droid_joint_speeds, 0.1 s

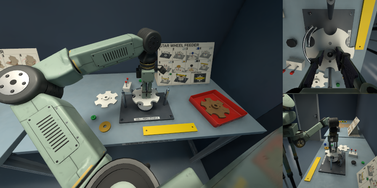R joints -31 114 69 114 60 98 21, 555 -213 125, 0 0 -100, -94 35 0, 36. Torso joints 608. Base. Head -25 43. Camera 231 -35 462, 66 -31 -69, -43 -90 0

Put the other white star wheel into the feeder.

[-0.01, -0.05, 0.07, 0.07, 0.07, -0.06, -0.02, 1.00, -0.001, 0.000, 0.000, 0.00, 0.00, 0.00]
